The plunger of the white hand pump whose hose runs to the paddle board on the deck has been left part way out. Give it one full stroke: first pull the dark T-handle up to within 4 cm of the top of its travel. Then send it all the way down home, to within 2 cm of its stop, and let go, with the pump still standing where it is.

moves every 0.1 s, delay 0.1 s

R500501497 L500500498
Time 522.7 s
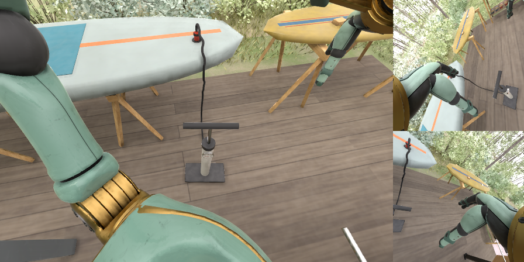C558 R559549317500600500556500583081t513490603i518589604m503590605e548527245 L480524334500600500445500417080t513510603i518411604m503411605e448525292

R500503497 L500502498
R500507497e500509503 L501507498e501507502
R500513497e500518504 L500513498e503514501
R501520498e500522504 L500519498e502520501
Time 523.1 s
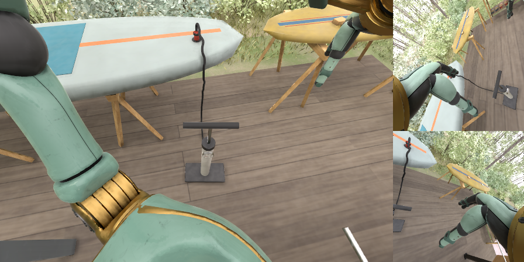C558 R559549317500600500556500583081t513490603i518589604m503590605e548526245 L480524335500600500445500417080t513510603i518411604m503411605e448524292

R501525498e501521500 L501524498e496523503
R500526497e501519499 L501526497e493524503
R500522497e500521501 L500523497e497522502
R500520497e500522503 L500520498e501521502
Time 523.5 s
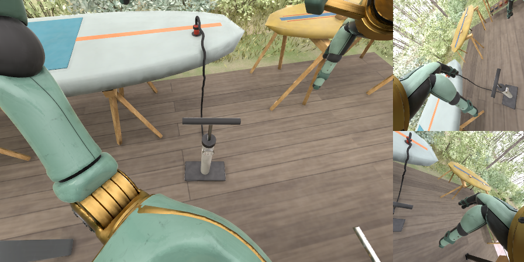C558 R559551317500600500556500583081t513490603i518589604m503590605e548526244 L480526334500600500445500417080t513510603i518411604m503411605e445526292

R500519497e500523504 L500518498e504519502
R500519497e499523504 L500518498e503520501
R500520497e499523503 L501520498e502520501
R500521498e500523503 L501520498e502521501
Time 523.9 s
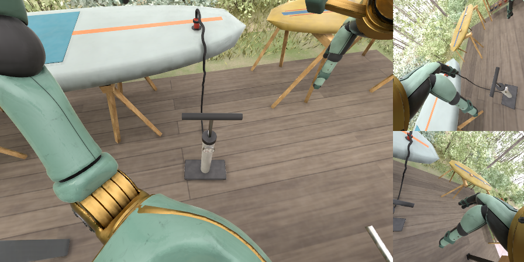C558 R559551317500600500556500583081t513490603i518589604m503590605e549526244 L480526334500600500445500417080t513510603i518411604m503411605e446526292

R500520498e500523504 L500519498e502520502
R501520497e500522503 L500520498e501520502
R500520497e499522503 L500520498e502520501
R500520498e499523503 L500519498e502521501
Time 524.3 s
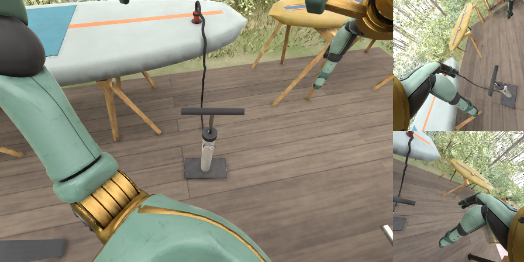C558 R559551317500600500556500583081t513490603i518589604m503590605e549525244 L480526334500600500445500417080t513510603i518411604m503411605e446525292

R500519498e500523504 L500519498e503520502
R500516498e499524506 L501516498e507518500
R501510498e498520506 L501509498e510512499
R501504497e499510505
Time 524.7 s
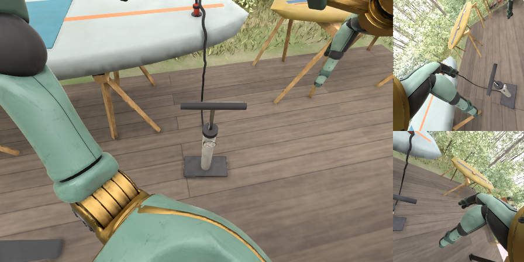C558 R559550317500600500556500583081t513490603i518589604m503590605e548527245 L480525334500600500445500417080t513510603i518411604m503411605e447526292

hold
hold
hold
hold
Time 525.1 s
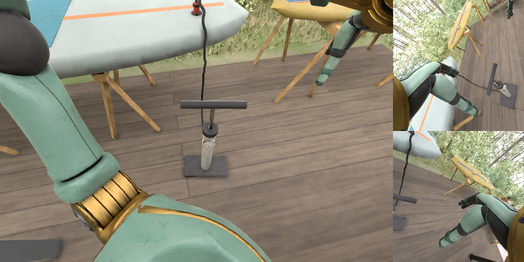C558 R559549317500600500556500583081t513490603i518589604m503590605e548527246 L480524334500600500445500417080t513510603i518411604m503411605e448525292

L506509503500499500500
L512518507500497500500
L517528512500496500500
R500501498 L522536515500495500500
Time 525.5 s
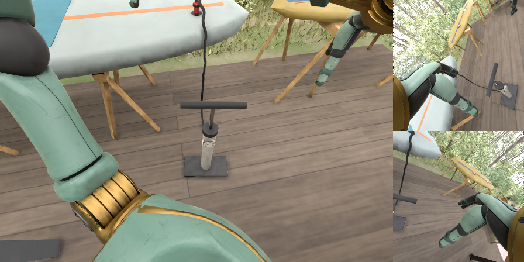C558 R559549317500600500556500583081t513490603i518589604m503590605e548527246 L483529337500600500447500415080t513510603i518411604m503411605e446527293

L525541517500493500500
L525543517501493499500
L525543517501493499500e502515516
L524544516500493499500
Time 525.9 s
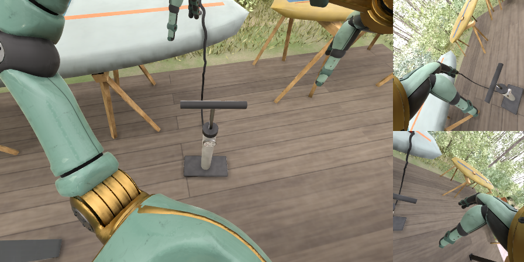C558 R559549317500600500556500583081t513490603i518589604m503590605e548527245 L492545344500600500455500411080t513510603i518411604m503410605e443532298

L523545516500492500500
L522546516500492500500
L521547515501492499500
L520547514501491499500
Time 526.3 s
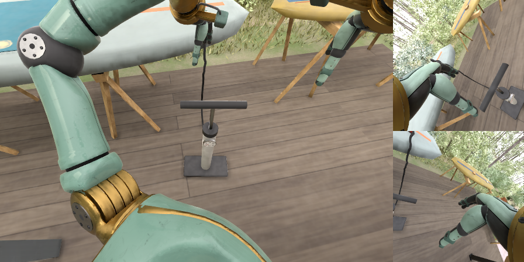C558 R559549317500600500556500583081t513490603i518589604m503590605e548527245 L503567353500600499467499406080t513510603i518411604m503410605e447537304

L519548512501491500500e520514515
L517549511501491500500
L515550510501490499500
L513551509500489499500
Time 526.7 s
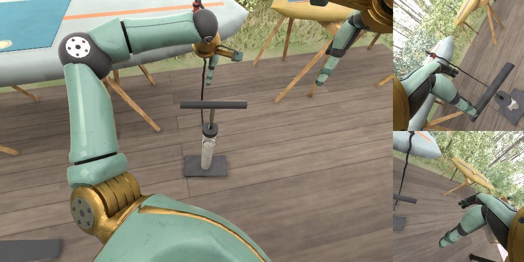C558 R559549317500600500556500583081t513490603i518589604m503590605e548527245 L511589359499600500480500402080t513510603i518411604m503410605e455542310

L510550507500489500500
L507547504501490500500e522521510
L504538502501492500500
L501527500501494499500
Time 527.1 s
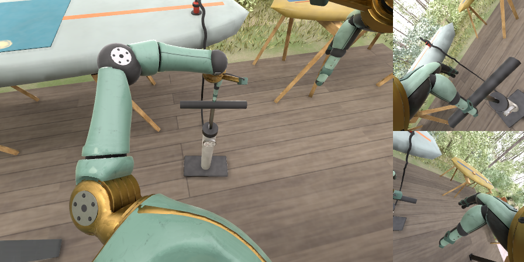C558 R558549317500600500556500583081t513490603i518589604m503590605e547527245 L515610362500600499496499400080t513510603i518411604m503410605e464548314

L500514499501496499500
hold
hold
hold
hold
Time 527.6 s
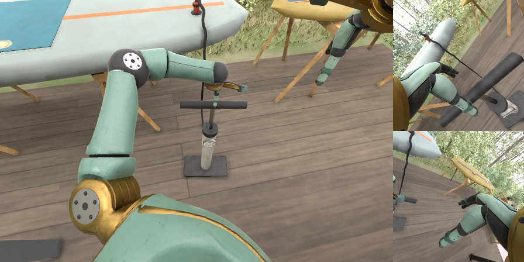C558 R558549317500600500556500583081t513490603i518589604m503590605e547527245 L515615362500600500500500400080t513510603i518411604m503410605e467552315

hold
L500499497
hold
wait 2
L500507497t500492501i500508501m500508500
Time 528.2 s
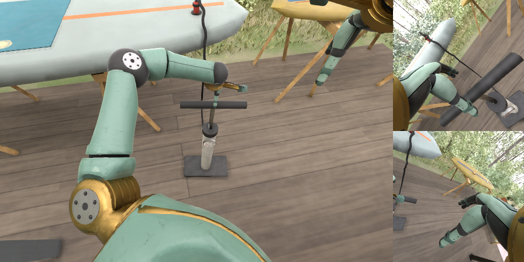C558 R558549317500600500556500583081t513490603i518589604m503590605e547527245 L515615362500600500500500400080t513510603i518411604m503410605e467551315

L500516496t500488501i500512501m500512500
L501524496t500488501i500513501m500512500
L501528496t500488500i500511500m500512500
L500526497t500488500i500511500m500512500
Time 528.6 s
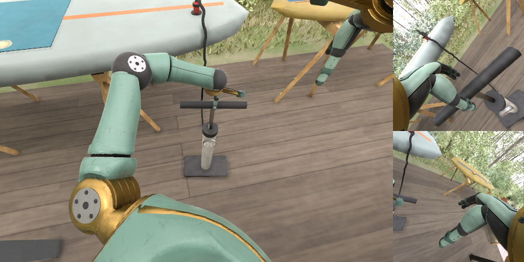C558 R558549317500600500556500583081t513490603i518589604m503590605e547527245 L516622361500600500500500400066t513500605i518422606m503421605e468554316

L500519498t500488500i500510500m500512500
L500510498t500488500i500511500m500512500
Lt500489500i500512500m500512500
Lt500490500i500513500m500512500
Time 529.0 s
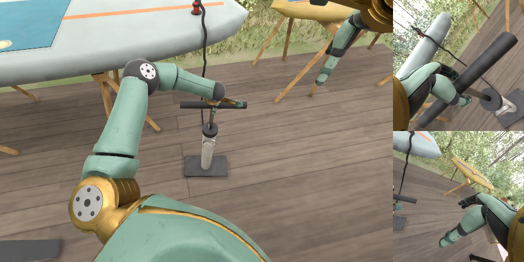C558 R558549317500600500556500583081t513490603i518589604m503590605e547527245 L516630360500600500500500400039t513487605i518435606m504435605e471558317

Lt500490500i500506500m500505500
Lt500496500i500506500m500506500
Lt500500499i500502500m500501500
Lt501486495i499512496m500506498
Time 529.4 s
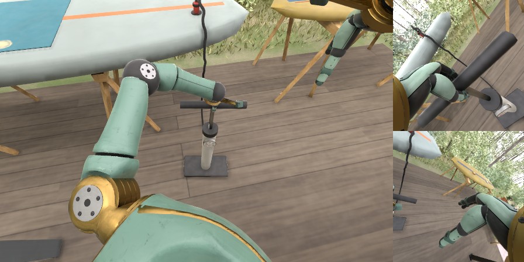C558 R558549317500600500556500583081t513490603i518589604m503590605e547527245 L516630360500600500500500400020t513478605i518445606m504445606e471558317

Lt503471487i499521491m500509495
Lt505462481i499526487m500513494
Li499524488
Li499524488
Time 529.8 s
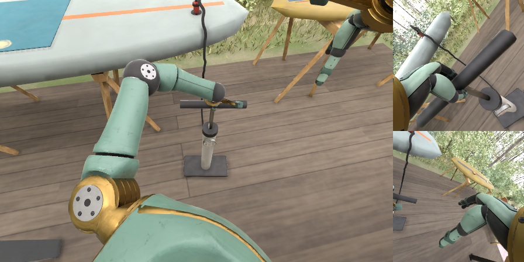C558 R558549317500600499556500583081t513490603i518589604m503590605e547527245 L516631360500600500500500400011t513473603i518449605m503449604e471558316

Li499525488
L499493498m501511495
L499489497e498501501
L500483497
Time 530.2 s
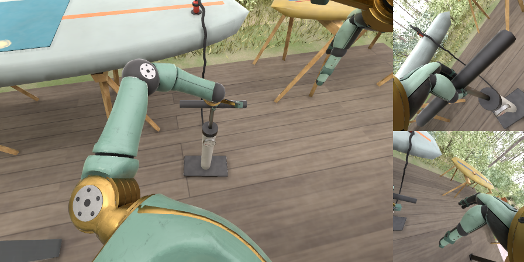C558 R558549316500600499556500583081t513490603i518589604m503590605e547527244 L515631360500600500500500400012t513473603i517448605m503449605e470558316

L500478496
L500476496
L500470496
L500471497
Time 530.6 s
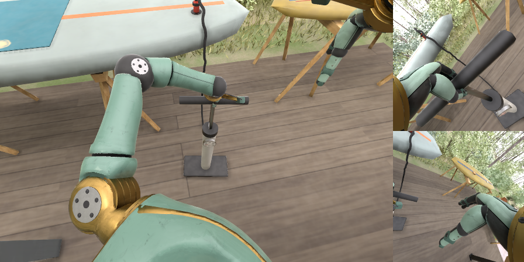C559 R558549316500600500556500583081t513490603i518589604m503590605e547526243 L515623359500600500500500400012t513473603i517448605m503449605e468555315

L500475498
L499477498
L499476498
L500476497t504468483i499526487
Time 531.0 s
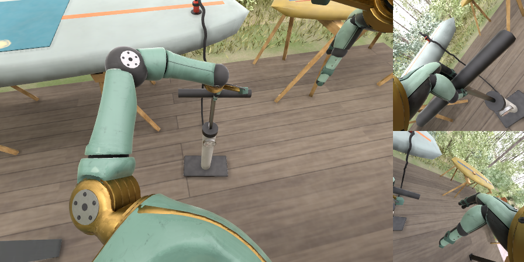C559 R558549316500600499556500583081t513490603i518589604m503590605e547526243 L515614359500600500500500400012t513473603i517448605m503449605e466550313

L500476497
L500477497
L499477497
L499477498e500501501
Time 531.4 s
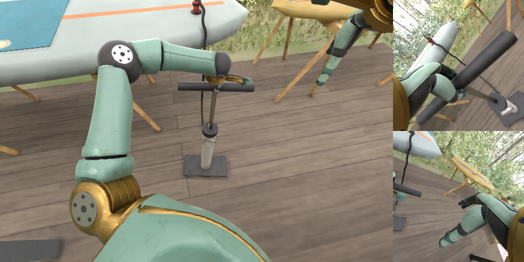C558 R558549316500600499556500583081t513490603i518589604m503590605e547526243 L516606359500600500500500400012t512473603i518448605m503449605e465546312

L500477498e501501501
L499477497e504497499
L500476497e504496498
L500476497e505496498
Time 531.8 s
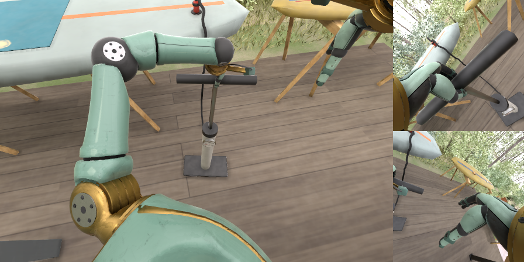C559 R558549316500600499556500583081t513490603i518589604m503590605e547526243 L515598359500600500501500400012t512473603i518448605m503449605e464545311

L500477497e505497498
L499477497e505497498
L499477497e505497498
L500476497e506497498
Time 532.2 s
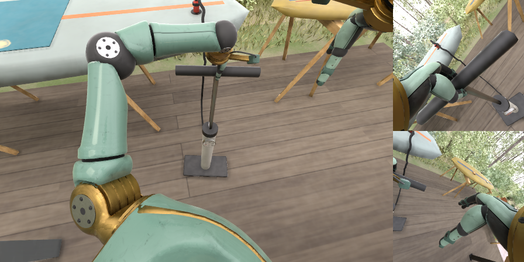C558 R558549316500600500556500583081t513490603i518589604m503590605e547526243 L515590359500600500500500400012t512473603i518448605m503449605e464542309

L500477497e507497498
L499477497e507497498
L500477497e507497498
L500477497e508497498
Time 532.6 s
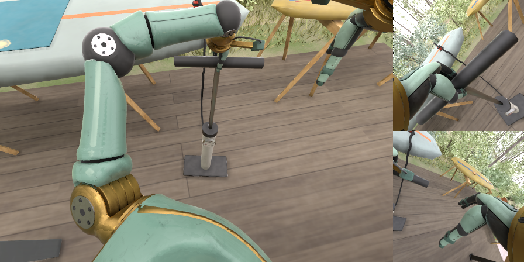C558 R558549316500600499556500583081t513490603i518589604m503590605e547526243 L515583359500600500500500400012t512473603i518448605m503449605e464539308

L499477497e508498498
L499477497e509498498
L500477497e510498497
L499478496t505468484m501512494e510498497
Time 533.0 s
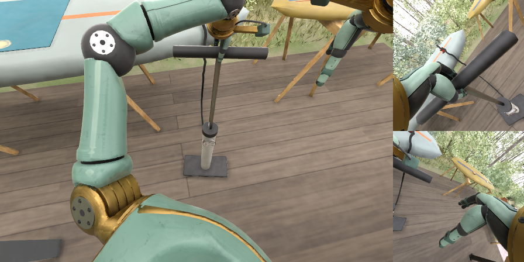C558 R558549316500600499556500583081t513490603i518589604m503590605e547526243 L515575359500600500500500400012t512473603i518448605m503449605e466538306

L499481496e509500498
L500486496e509501499
L500492497e508502500
Le506502500
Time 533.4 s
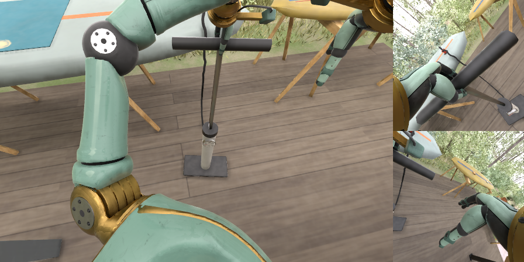C558 R558549316500600500556500583081t513490603i518589604m503590605e547526243 L516569359500600500500500400012t512473603i518449605m503449605e468536305

hold
hold
L499505497t503483494i499514495m501506497
L498510497t500501500i500501500m500501500
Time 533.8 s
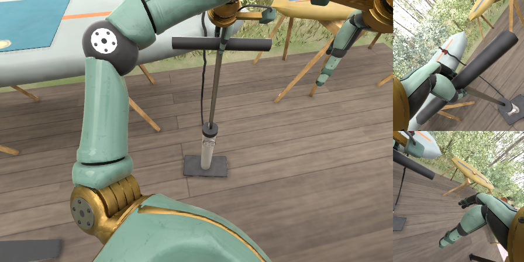C558 R558549316500600500556500583081t513490603i518589604m503590605e547526243 L516569359501600501500501400011t512473603i518449605m503449604e468536305

L494513498499501501500t500502500i500498500m500497500
L489518501t500503500i500497500m500496501
L484518503499502501500t500504500i500496500m500495500
L482514501t500508501i500492500m500491501
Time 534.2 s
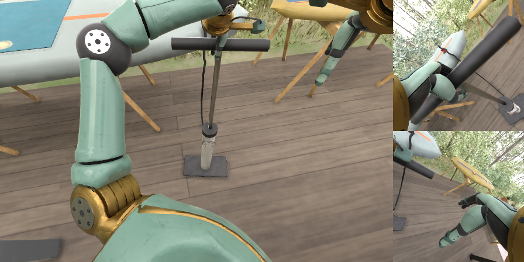C558 R558549317500600500556500583081t513490603i518589604m503590605e547527245 L512574361500600500499500400016t512475603i518446605m503447605e464537308

L485513498500502500500t500516501i500484500m500484500
L490514498t500523501i500478500m500480501
L496521499t500527500i500474500m500476501
L499532499t501525498i500480499m501478500
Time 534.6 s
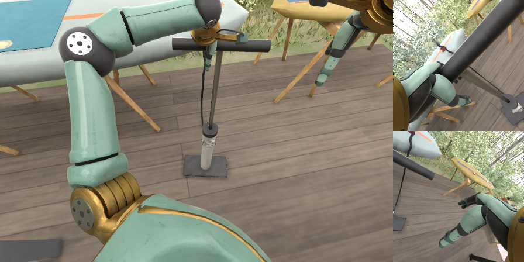C558 R559549317500600500556500583081t513490603i518589604m503590605e548527245 L507580361500600501496501400052t512493605i518428606m503429606e457539309

L499544500t501519496
L499554500t501512496i499496499e499520511
L498563500498500501500t501507497
L498568501t501503498
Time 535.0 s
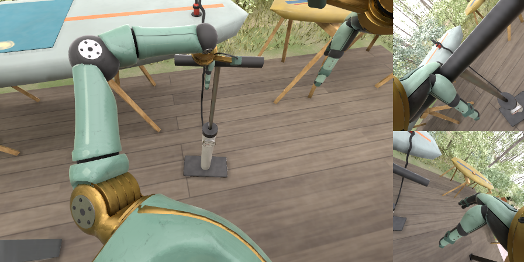C558 R559549318500600500556500583081t513490603i518589604m503590605e548528248 L508595363501600501496502400080t513516601i518413605m504411605e457544314

L498569500t500499500
L498568499t500496501
L498568498t500494503e510531511
L498568498t500492503
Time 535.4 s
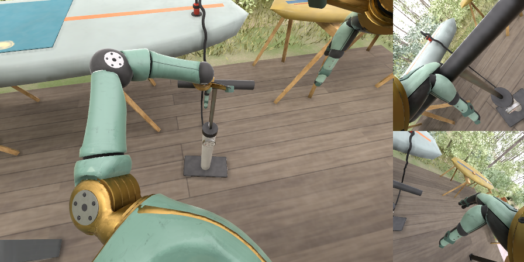C558 R559549318500600500556500583081t513490603i518589604m503590605e548528248 L508618364500600501496501400080t513519599i517411604m504411605e459552317

L497568499t501492503
L497568498t500493502
L497568498t500495502
L497568498t499497501
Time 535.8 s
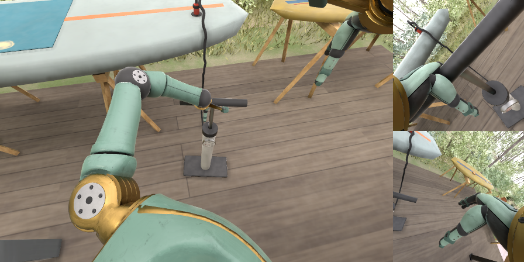C558 R559549318500600500556500583081t513490603i518589604m503590605e548528249 L507641364500600501496501400080t514510603i517411604m504411605e465564321

L497566498t499497500
L498562498t499497500
L498555498
L498547498t500498501
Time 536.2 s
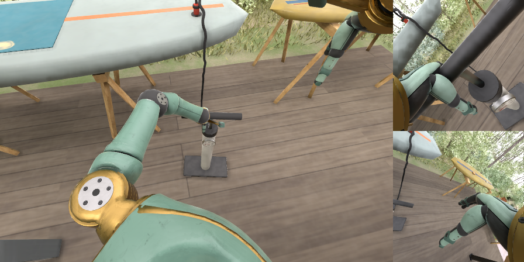C558 R559549318500600500556500583081t513490603i518589604m503590605e548528249 L507663364500600501497501400080t513508603i517411604m504411605e472579320

L497538498t500497501
L497531498
L498523498t501497500
hold
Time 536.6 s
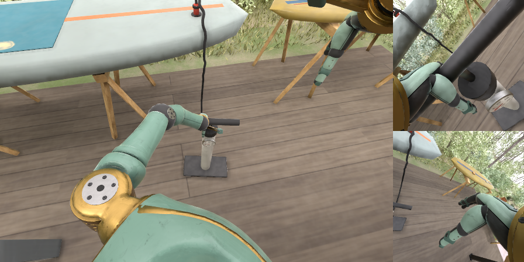C558 R559549318500600500556500583081t513490603i518589604m503590605e547528249 L507672365500600501496501400080t513506604i517411604m504411605e476589318

hold
hold
hold
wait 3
L497504497
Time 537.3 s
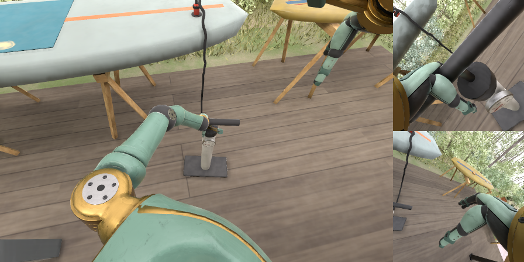C558 R559549318500600500556500583081t513490603i518589604m503590605e548528250 L507672365501600501496501400080t514506603i517411604m504411605e476590318

L497490497
L498470498e484472509
L499451496
L499443492t499504500
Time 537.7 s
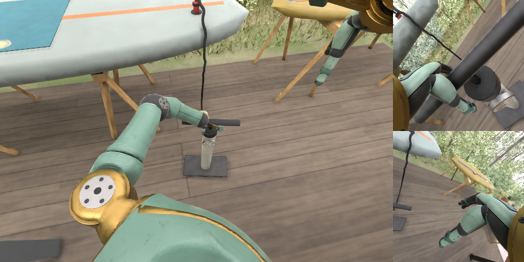C558 R559550317500600499556501583081t513490603i518589604m503590605e547527245 L506666361500600499496499400080t514505603i517411604m504411605e472582316

L499444490t499505500
L500447489
L500451488t500503500
L499460486
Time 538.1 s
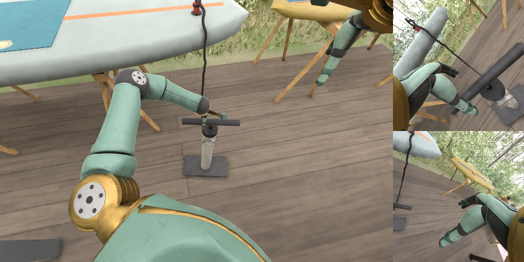C558 R559549317500600500556500583081t513490603i518589604m503590605e548527245 L507640358500600500496500400080t513510603i517411604m504411605e464565319

L499472486
L499485491
hold
L500500498
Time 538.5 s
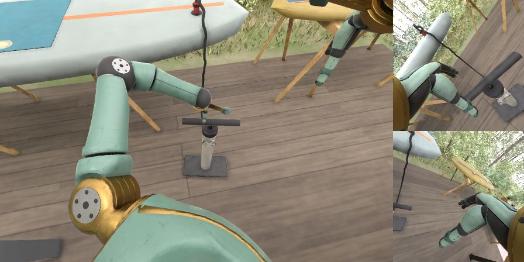C558 R559549317500600500556500583081t513490603i518589604m503590605e548527245 L506629354500600500496500400080t513511603i517411604m504411605e459556317

hold
hold
hold
hold
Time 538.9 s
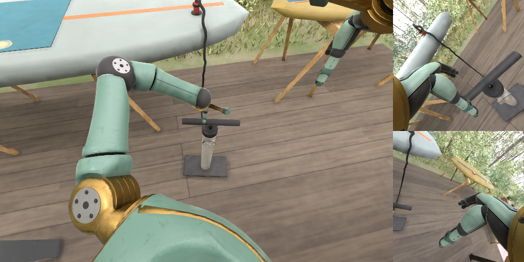C558 R559549317500600500556500583081t513490603i518589604m503590605e548527245 L506630354500600500496500400080t513511603i517411604m504411605e459556316

hold
hold
hold
hold
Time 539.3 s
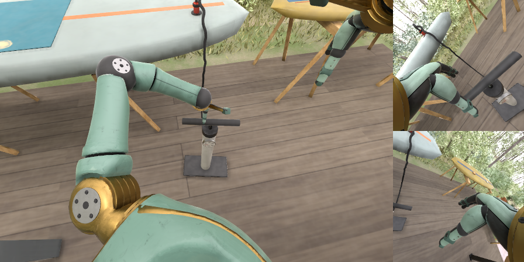C558 R559549317500600500556500583081t513490603i518589604m503590605e548527245 L506630354500600500496500400080t513511603i517411604m504411605e459556317

done
